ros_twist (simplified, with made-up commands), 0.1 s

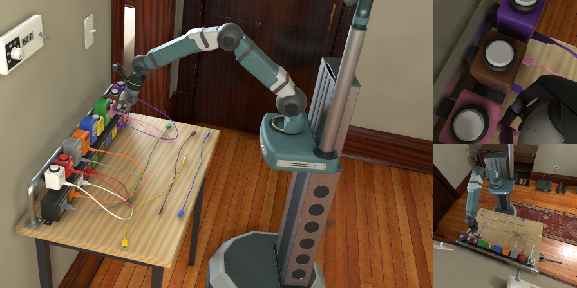R 724 -91 129, 50 50 -70, -24 -70 -67, 0, tips 13 38 106, 19 56 109, 6 45 63. Base. Camera 476 1705 1216, -8 -83 -55, -99 2 11

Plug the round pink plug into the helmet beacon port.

twist: {linear: {x: -0.015, y: 0.006, z: -0.001}, angular: {x: 0.00, y: 0.00, z: 0.00}}
gripper: {position: 0.000}
thumb: {thumb_x: 0.000, thumb_y: 0.000, thumb_z: 0.000}
index: {index_x: 0.000, index_y: 0.000, index_z: 0.000}
middle: {middle_x: 0.000, middle_y: 0.000, middle_z: 0.000}
cmd_vel: {linear: {x: 0.000, y: 0.000}, angular: {z: 0.00}}
